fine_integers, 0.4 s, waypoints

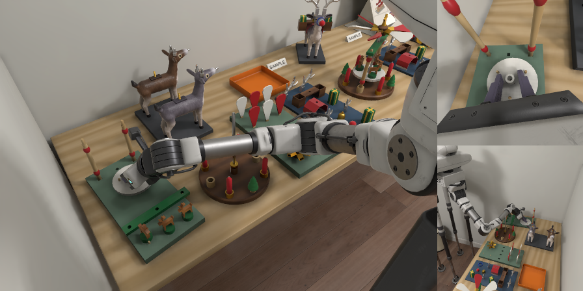R 687 422 44, 59 41 -69, 58 -81 1, 32. Base. Camera 43 370 679, 71 -22 -67, -33 -94 -4
68673,42246,4356,-25653,-8252,-10919,3203,0,0,0

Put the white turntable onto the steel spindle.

68575,42250,4258,-25655,-8259,-10912,3,3,12,-2
